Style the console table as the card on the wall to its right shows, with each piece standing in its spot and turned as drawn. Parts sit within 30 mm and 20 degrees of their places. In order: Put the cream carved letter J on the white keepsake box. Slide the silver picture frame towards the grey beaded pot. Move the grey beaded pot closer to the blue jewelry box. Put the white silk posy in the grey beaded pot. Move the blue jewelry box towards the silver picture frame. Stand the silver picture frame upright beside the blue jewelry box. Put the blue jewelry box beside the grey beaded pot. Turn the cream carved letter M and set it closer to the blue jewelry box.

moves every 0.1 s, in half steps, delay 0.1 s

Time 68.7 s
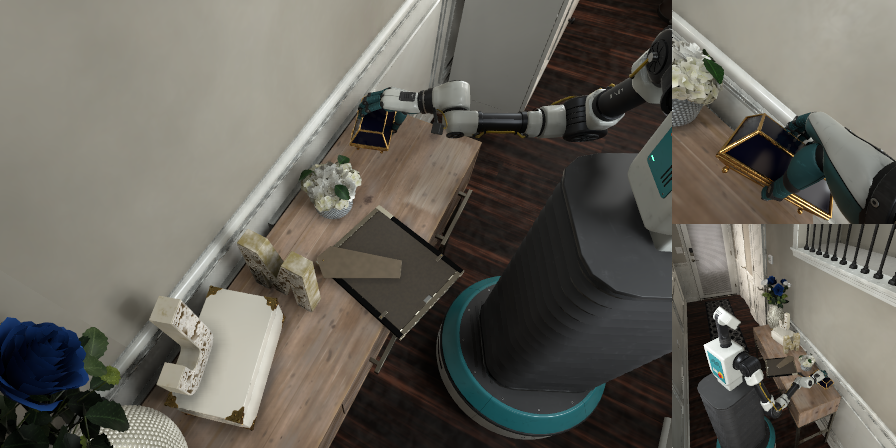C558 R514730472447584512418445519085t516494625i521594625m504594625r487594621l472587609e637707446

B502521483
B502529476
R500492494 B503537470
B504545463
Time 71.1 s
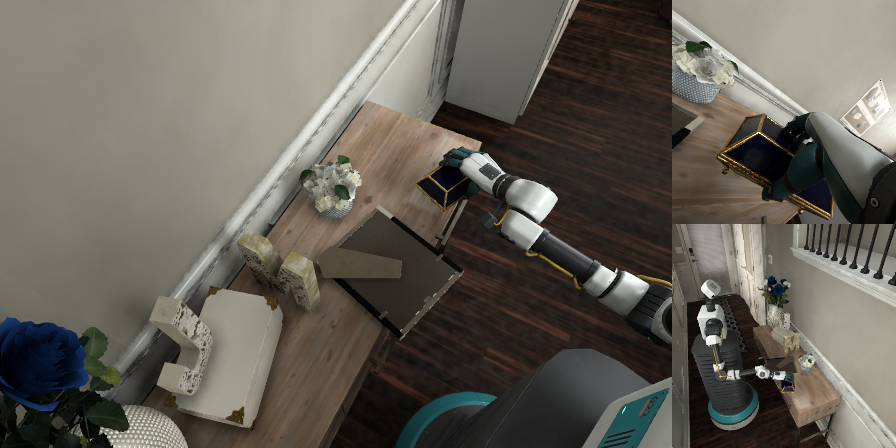C558 R560730422468584544449446567084t515494624i521594625m504594625r488594621l472587609e638707323

hold
hold
hold
R493494501501494498500
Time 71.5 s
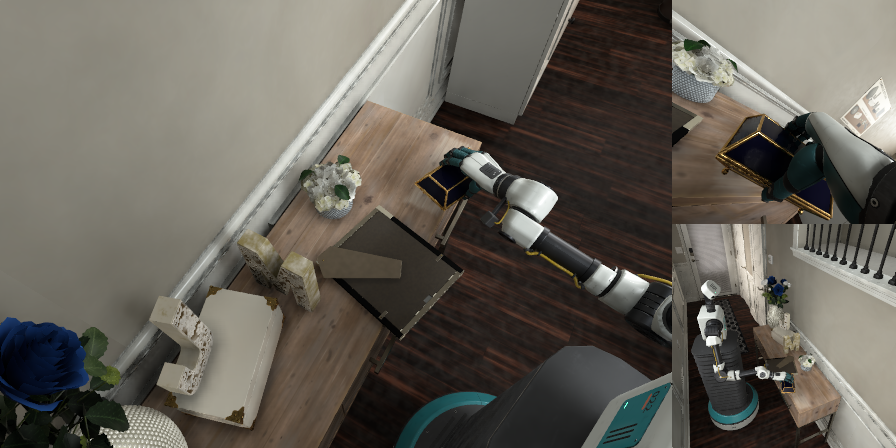C558 R560730423467584543449446567086t515493624i521593625m504594625r488594621l472587609e637707323

R488496512501486498500
R485500526501478498500
R482504532501472498500
R483506530501470498500
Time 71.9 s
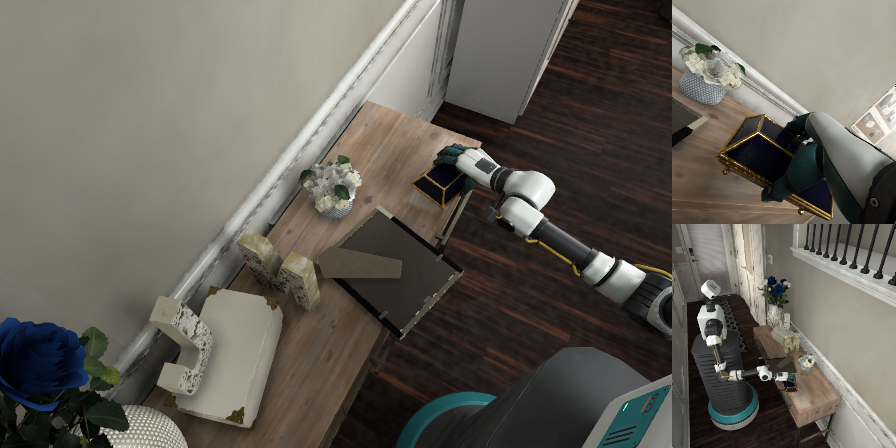C558 R557731427463584539441446560086t515493624i521593625m504594626r488594621l472587609e636706327

R487508527501470498500
R490512524501472498500
R492524518501476498500
R495532511503482499500
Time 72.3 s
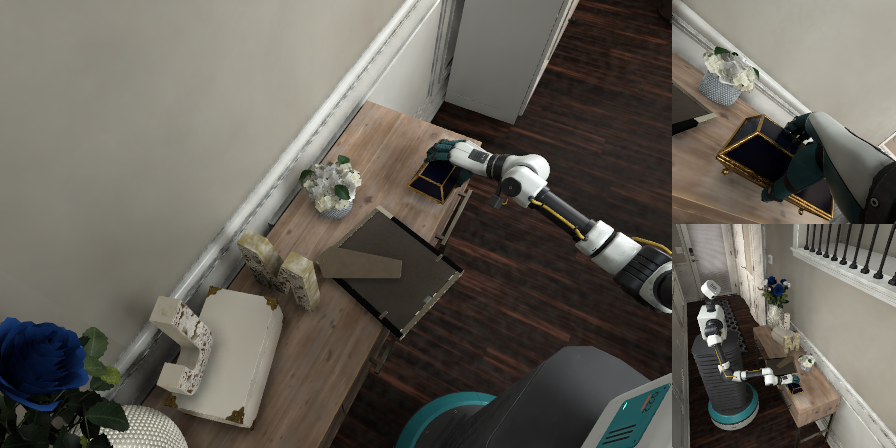C558 R554735433457585531429447546085t515493624i521593625m504594626r488594621l472587609e634700338

R498530504
R501522498500498500500t500523503i499484500m500491499r500495500
R500510496t500504501i500497500m500498500r500499500
Rt500498499i500502500m500502500r500502500l500501500
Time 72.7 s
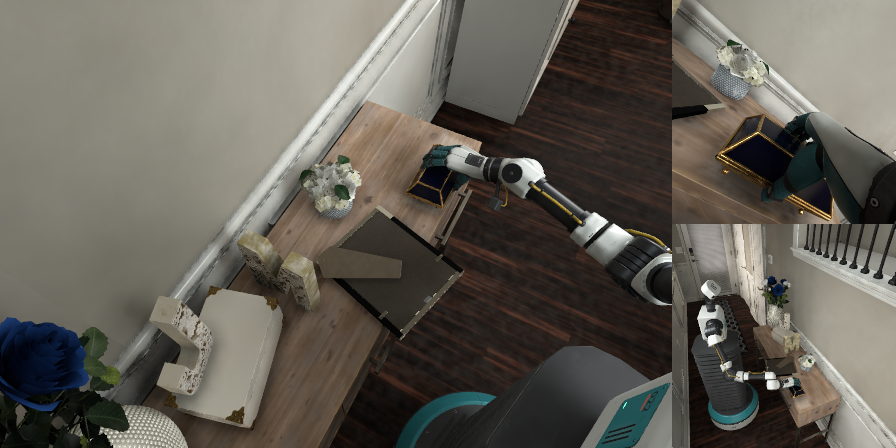C558 R553742434455585529426447541086t516492624i521593625m504594625r487594621l472587609e631698342

Rt499497498i500504500m500504500r500504500l500502500
Rt499493496i500509500m500512500r500512500l500507498
Rt503484491i500518495m500519496r500519496l500521489
Rt501485492i500514495m500515496r500515496
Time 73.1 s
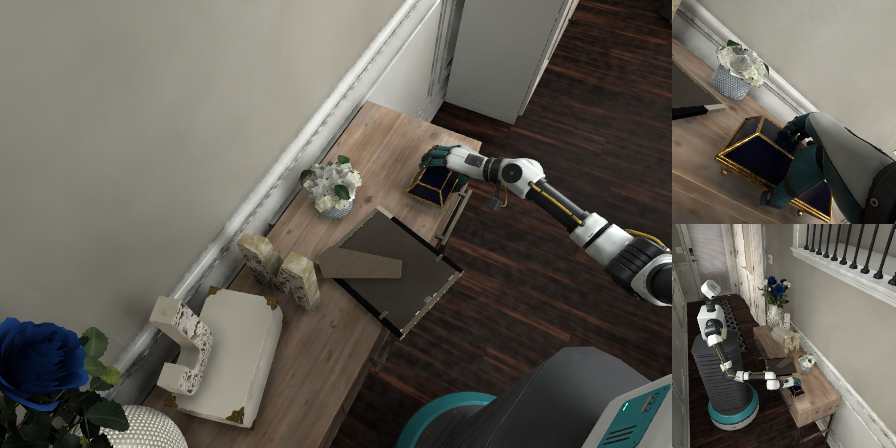C558 R553742434455585529426447541096t515486621i521602625m504602626r487603622l472592608e630698342

Rt499494497i500508496
Rt498502502i500507497l499508495
Rt496507504
Rt498505503i500505497
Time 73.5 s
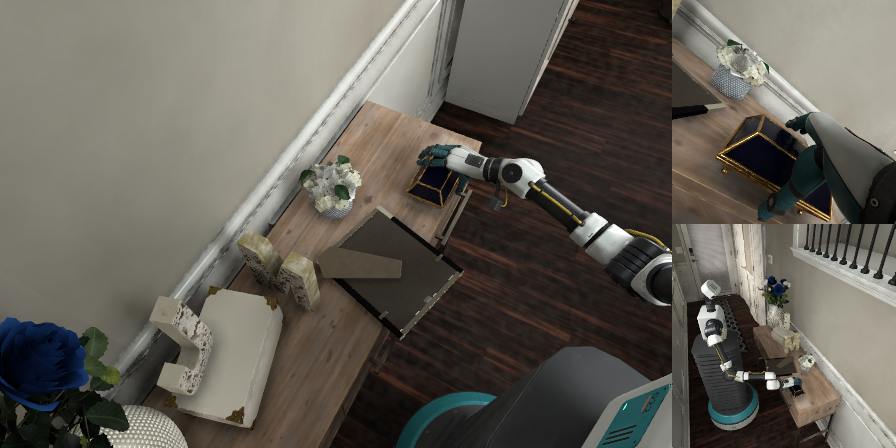C558 R553742434455585529426447541096t515478618i521612622m504614622r487614618l473608600e630698342

Rt501502501
Rt502500500i500498500
R504490495
R511476489
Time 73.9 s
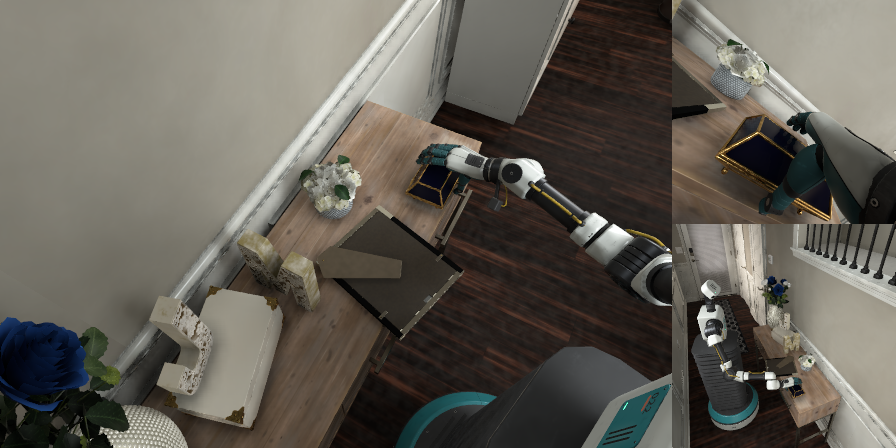C558 R553742434455585529426447541096t515481619i521613620m504614622r487614618l472611598e630698342

R522456483
R532434476
R528428469496496500500t500505503i500495503m500494503r500494503l500494504
R503446456484486502500
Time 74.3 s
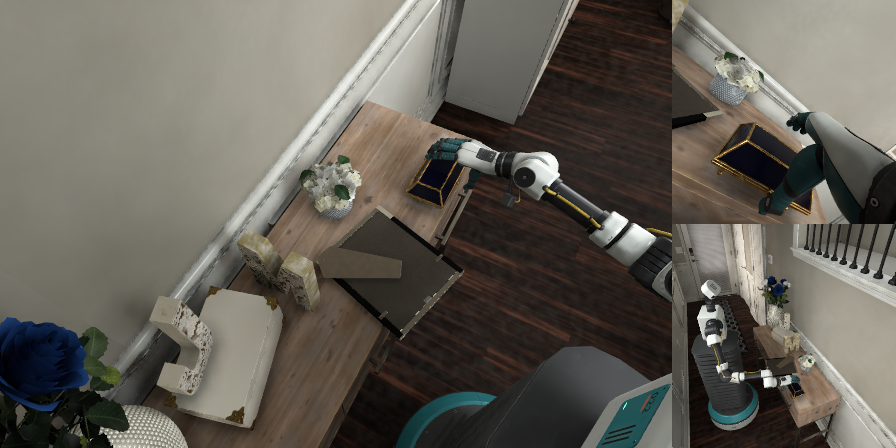C558 R559732431456585529426447541096t515481619i521613620m504614622r487614618l472611598e640696341

R477466436478472501500t500511505i500489505m500488503r500488503l500492505
R464482409480458500500i500494502m500497500r500493502
R462492384488446504500t500501501i500498501m500499501r500500501l500500501
R472500371498442506500t500507501i500495501m500494501r500494500l500495503
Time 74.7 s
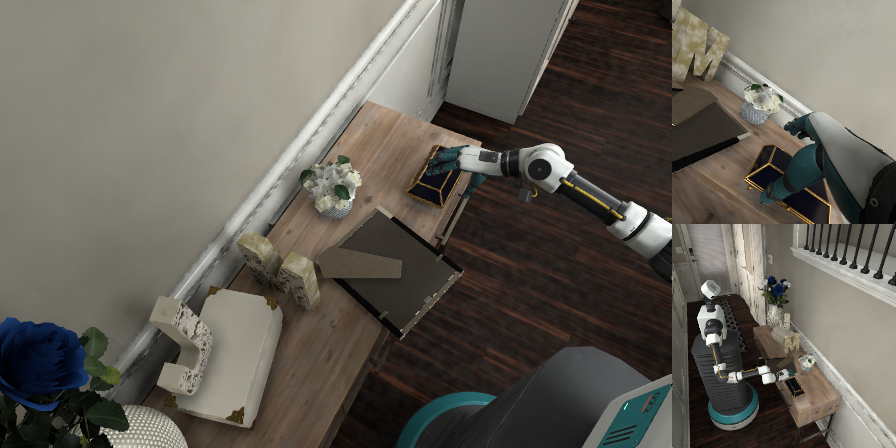C558 R555726417452587509419452533096t515490624i521604625m504604625r487603621l472603603e647691343

R482504367504444510500i500491500m500487501r500489500l500494503
R491510366507448514500t500511501i500490500l500491504
R496514366509452519500t500509500i500491499m500490499l500491504
R500516366509456525500i500497500m500496500r500495500
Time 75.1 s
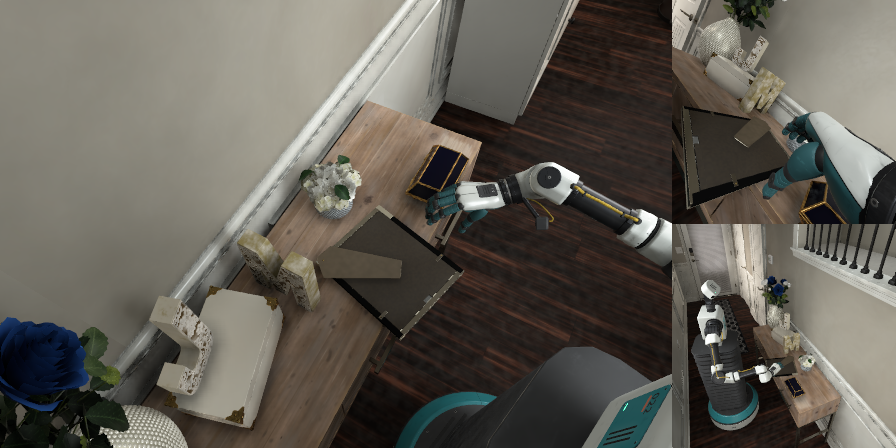C558 R551728385446583489417445494080t515498625i521593626m504593626r487594622l472595607e652691340

R504520365508462534500i500495500m500495500r500495500l501492502
R507524370506470542500t499503498i500495500m500495500r500495500
R508532382503484549500t499509500i500489500m500489500r500488500l500495500
R505542405498500551500t500511500i500495500m500495500l500496500
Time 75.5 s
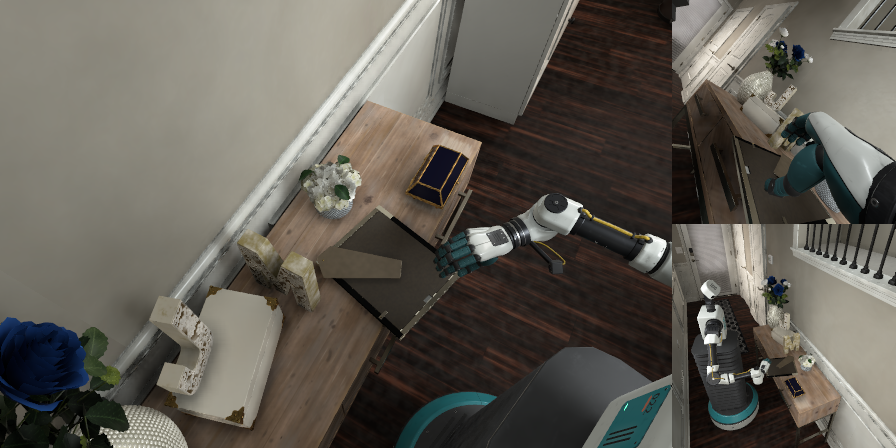C558 R551733357430568478438427471066t515505624i521586625m504586625r487588622l473586609e657694331

R502552429492516551500t500510500i500495500m500495500r500495500l500496500
R495562455486532544500t500503500i500496500m500496500r500497500l500496500
R490566472483538534500t500503500r500498500l500497500
R488562482483534525500t500507499i500495499
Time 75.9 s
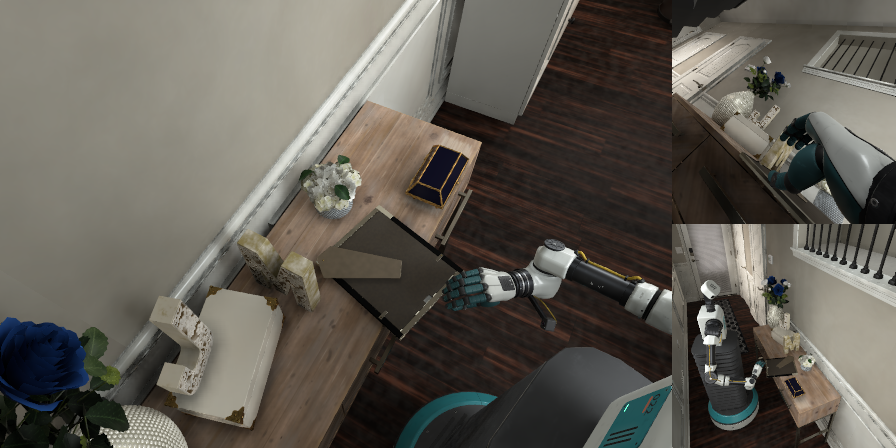C558 R551742344410541486462409482050t515515625i521580625m504580625r487580622l473582609e653704314

R486552488486528518500t500501500i500499500
R489536491490520509500t500500499
R492520492492512503500t500498500
R495508496
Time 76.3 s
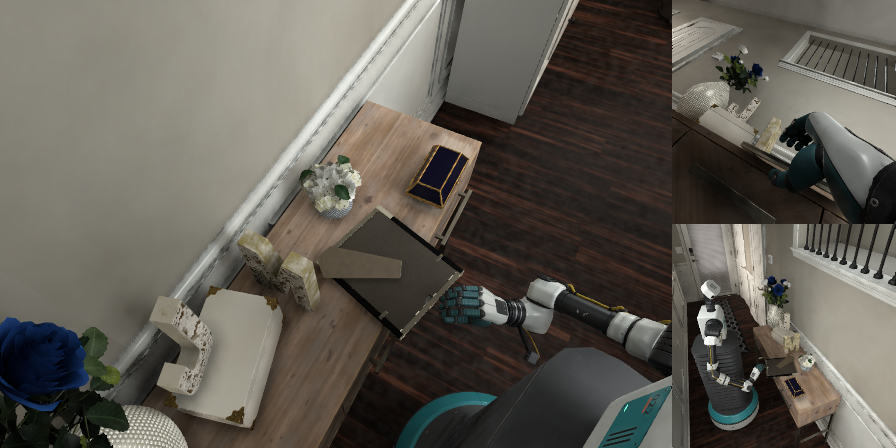C558 R548753342404526503474404499045t515517624i521577625m504577625r487578622l473580609e643710306

hold
R498498499500500500500
R500498500
hold
R494498504
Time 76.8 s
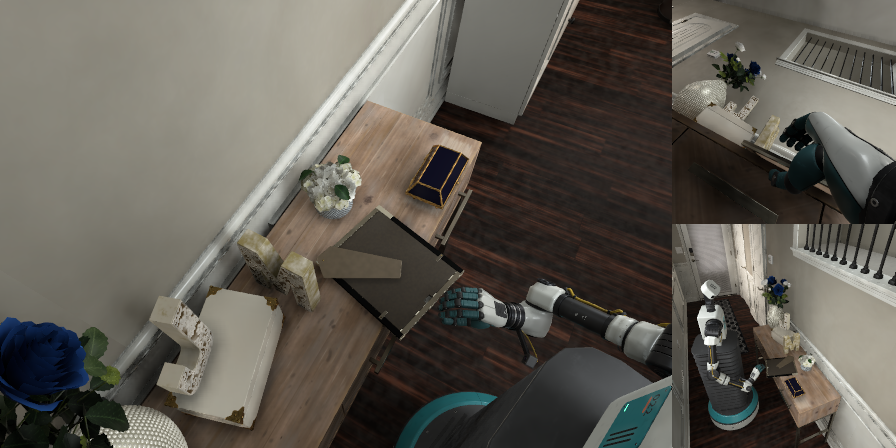C558 R548754341404526504474403501045t515517624i521577626m504577625r487578622l473580609e642711305

R483498515
R471498527
R460498538
R457498541
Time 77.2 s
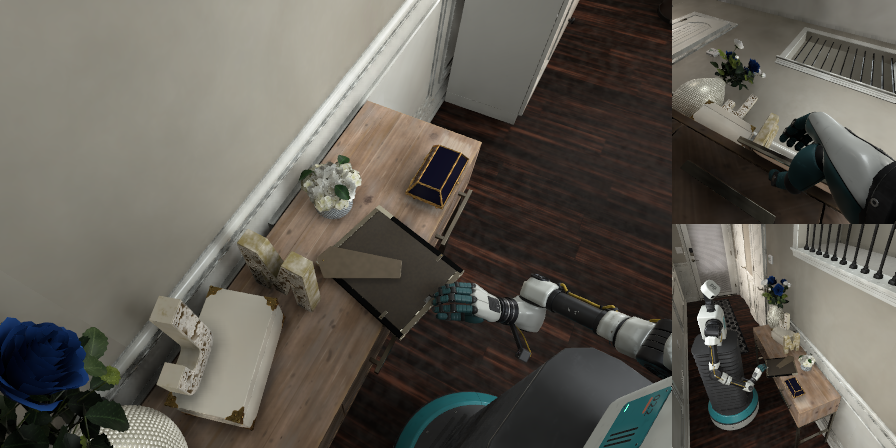C558 R544754346403526504474403501045t515517624i521577626m504577625r487578622l473580609e639711307

R462498534
R473496523
R486496512
hold
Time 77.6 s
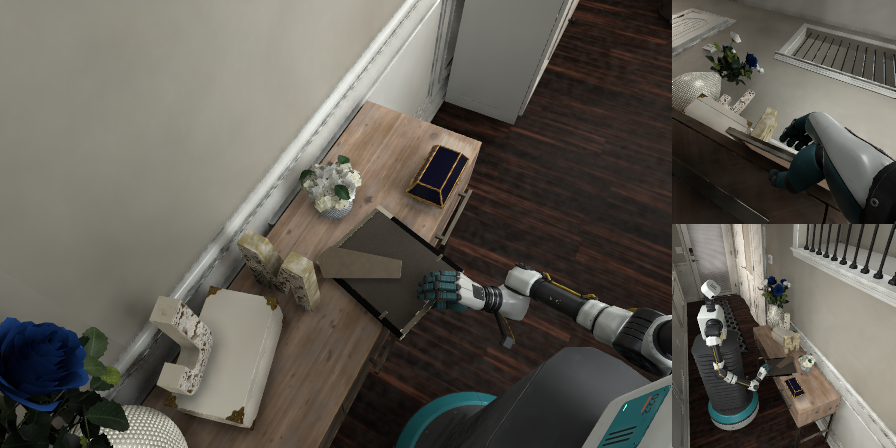C558 R537754353403526504474403501045t515517624i521577626m504577625r487578622l473580609e631712313

hold
Rt500505500i500495500m500495500r500495500l499496500
hold
Ri500495500m500495500r500495500l500496500
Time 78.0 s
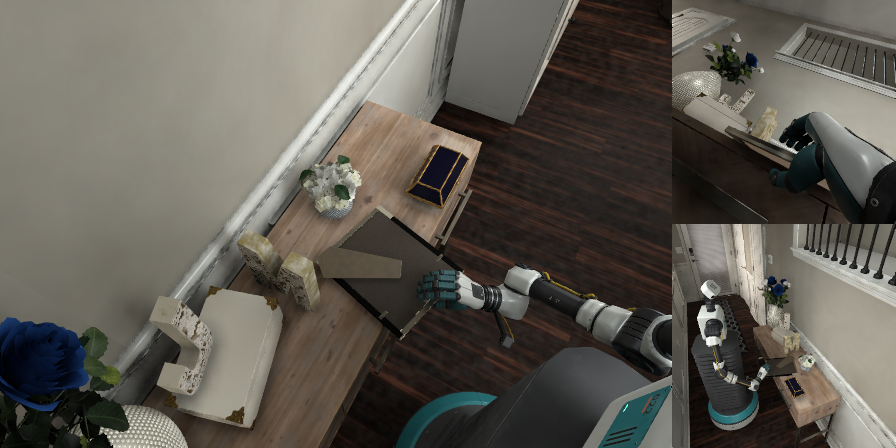C558 R537754353404526504474403501041t515519624i521575626m504575625r487575622l473578609e630712313

Rt500504500i500494500m500495500r500495500l500495500
Ri500494500m500495500r500495500l500495500
Rt500503500i500494500m500495500r500495500l500495500
Rt500504500i500494500m500495500r500495500l500495500
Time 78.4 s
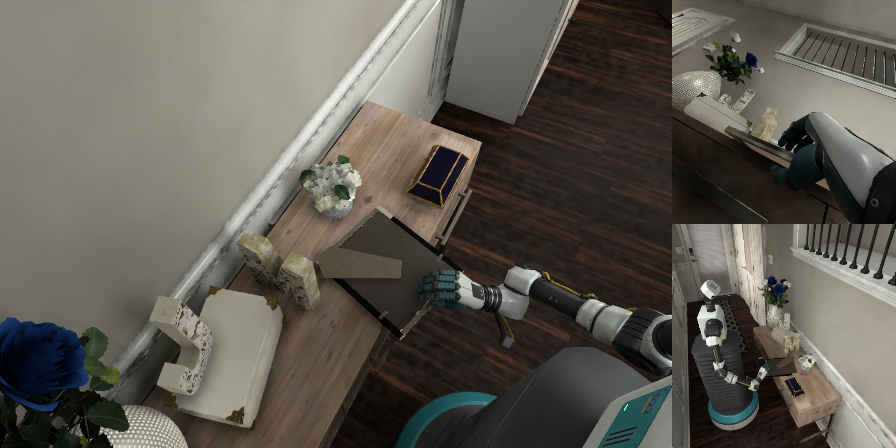C558 R537754353404526504474403501031t515523624i521569626m504569625r487570622l472573609e630712313

Ri500494500m500495500r500495500l500495500
Rt500504500i500494500m500495500r500495500l500495500
Rt500504500i500494500m500495500r500495500l500495500
Rt500504500i500494500m500494500r500495500l500494500
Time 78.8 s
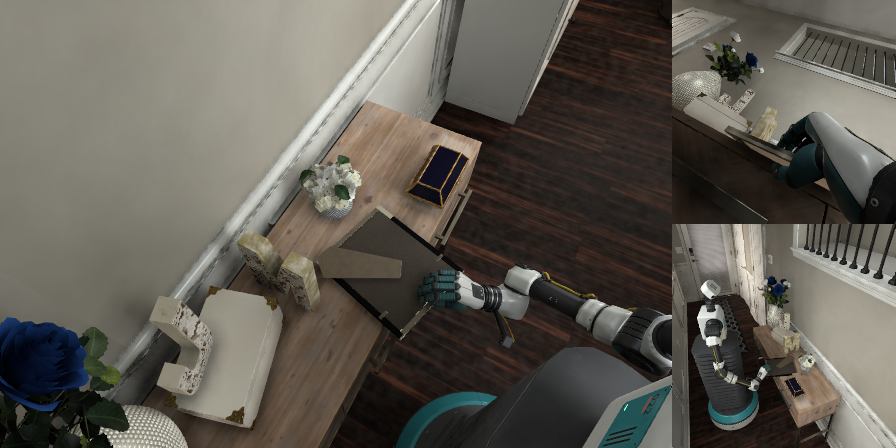C558 R537754353404526504474403501019t515527624i521561626m504563626r488563622l472566609e630712313

Rt500504500i500499500m500494500r500495500l500494500
Rt500504500m500494500r500495500l500494500
Rt500505500m500500499r500495500l500494500
Rt500505500r500494500l500494500
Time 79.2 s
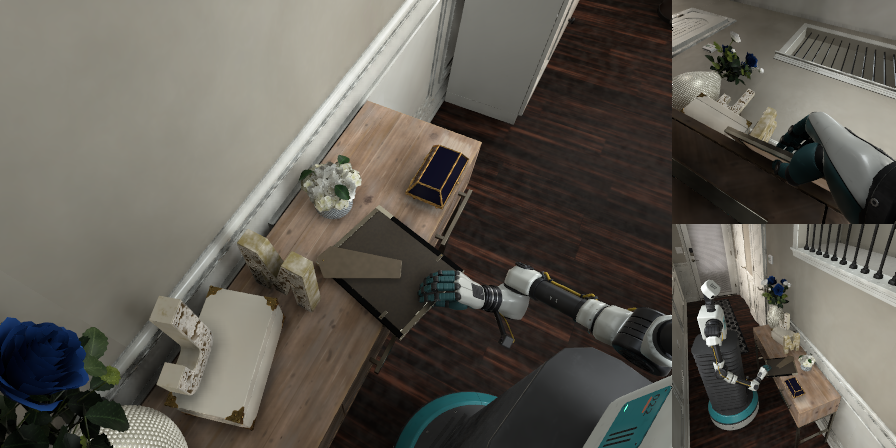C558 R537754353403526504474403501011t515532624i521559626m504558626r487557622l472559609e630712313

Rt500505500r500500499l500495500
Rt500503499i500497499m500498499r500497499l500498500
Rt501517494i500489496m501494498r501495498
Rt503530486i499481492m501490496r501494497
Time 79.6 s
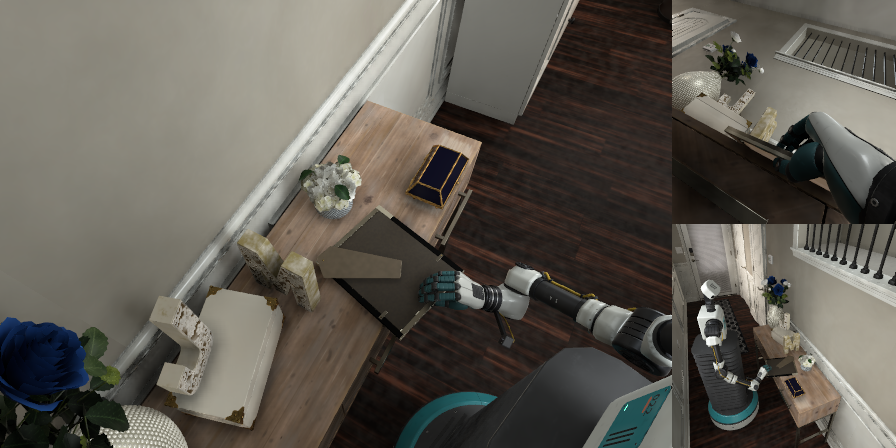C558 R537754353403526504474403501008t515536624i521559626m504559625r487557622l472554610e630712313

Rt505535481i499479490m501489495r501492497l500499499
Rt505535481r501494497
Rt505534482i500480491
Rl501499500
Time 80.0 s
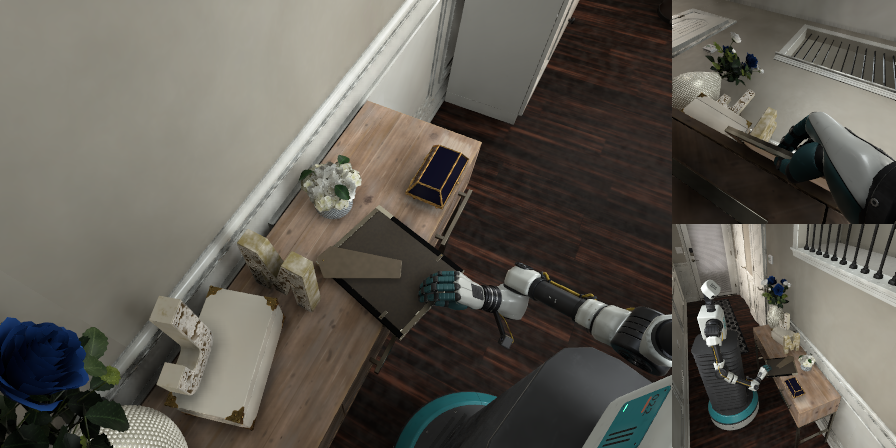C558 R537754353403525504475403500004t515538623i519557625m504557625r487557622l472554609e630712313

hold
Ri500479491r501495498
hold
hold
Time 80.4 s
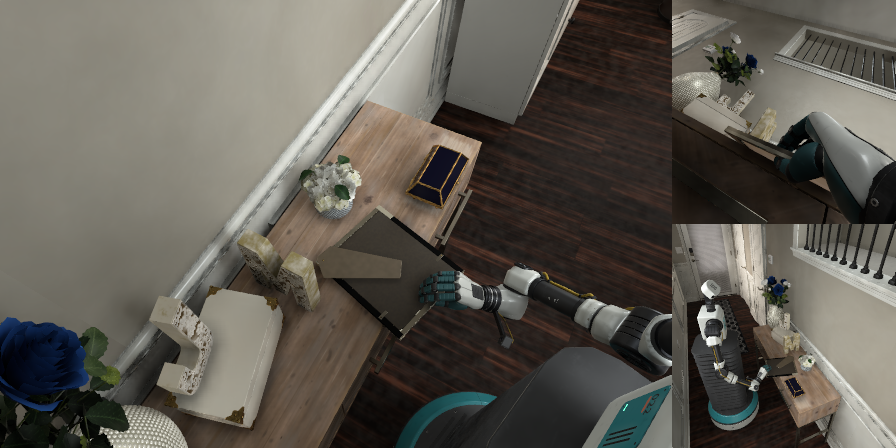C558 R537754353403525504475403500004t516538623i521557625m504557625r488557622l473554609e630712314

R499500497
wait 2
R497482503495500491500
R493460506490500487500
R489434511485500483500
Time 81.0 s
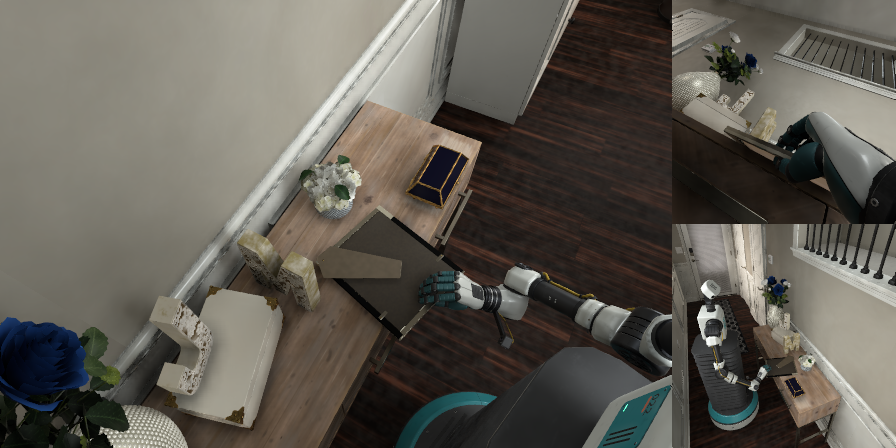C558 R537754353403525504475403501004t516538623i523557625m505557625r488557622l473554609e631712313

R486420512481498479500
R483412515479498478500
R478412517481500479500
R474414520481500479500
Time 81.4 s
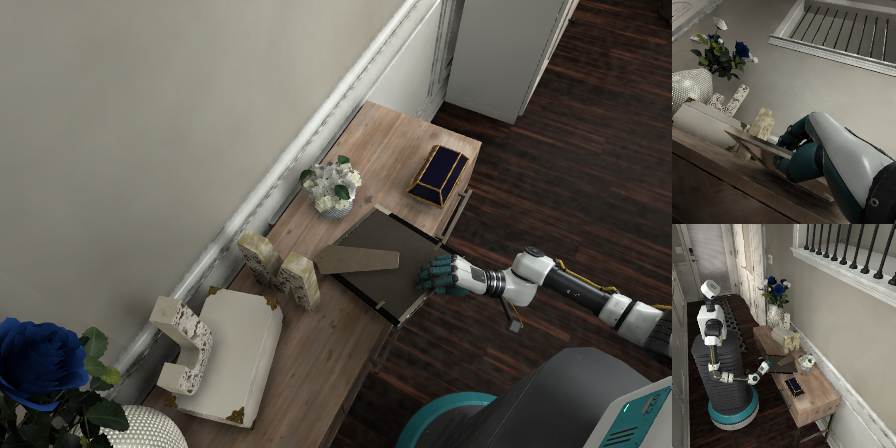C558 R535738355408538499462409514004t517538623i523557625m505557625r488556621l473553609e644709311

R474422521483500480500
R473434523485500483500t503535481m500490495l500499500
R473438523486500486500
R470440524485502485500
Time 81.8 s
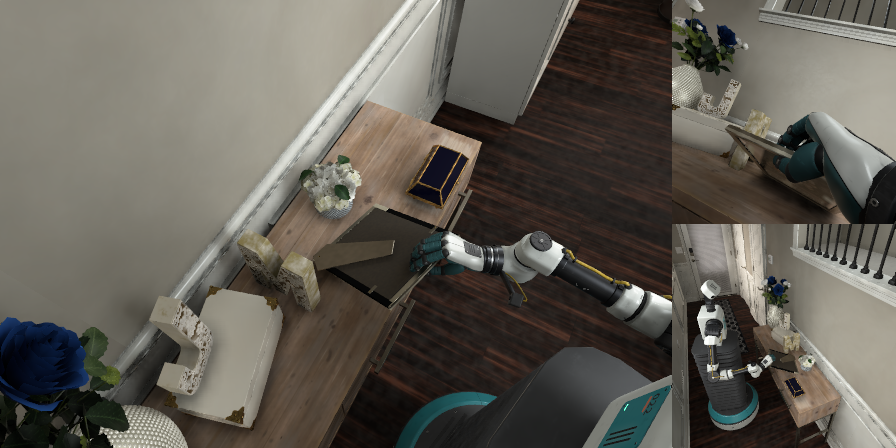C558 R530723360414550493450417525003t517538623i523557626m504556624r488555621l473553609e646707313

R465438531481502483500
R461436536482500481500
R454436543481500479500
R443432552476502475500
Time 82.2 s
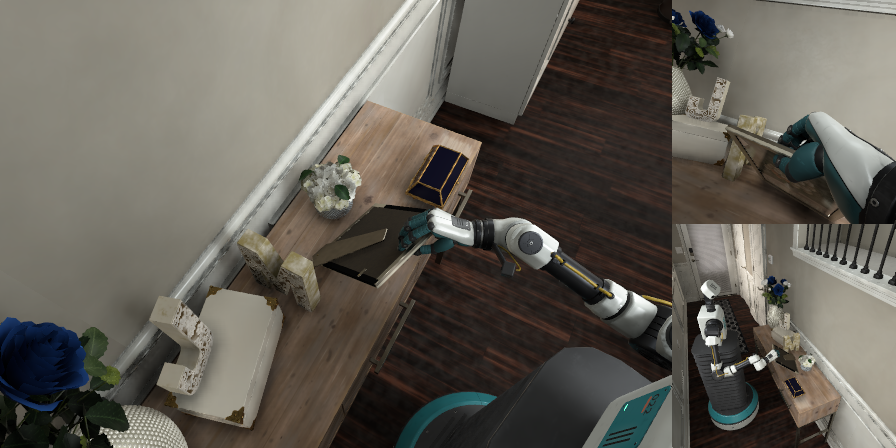C558 R524712366419557487442426534003t518539623i523557626m504556624r488554621l473552609e636711314

R437434556475504472500
R436442555478504469500
R437452552481504468500
R436458549481504468500
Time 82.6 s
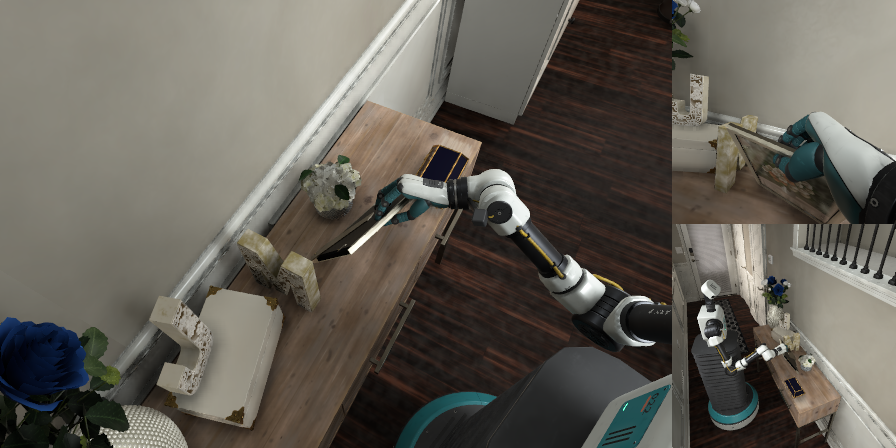C558 R513699377431568477430445546002t518539623i523558626m504555624r488553621l473552609e611709325

R444464541482504471500
R456472527486502472500
R467476517489500476500
R474480511490498476500
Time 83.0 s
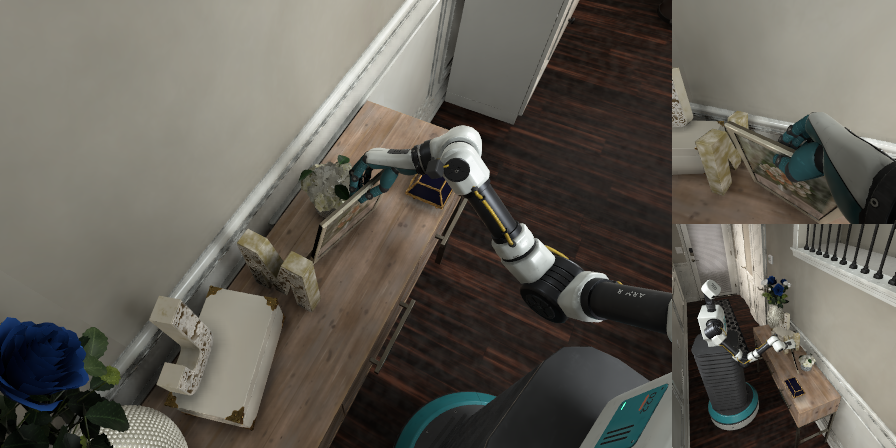C558 R500693387447578468422470554002t518539623i523558626m504555624r488553620l473552609e587699335

R477482508490498478500i497477490m501490496r500498499l500499500
R479482509488498478500
R482486506488498478500
R490490498487496479500
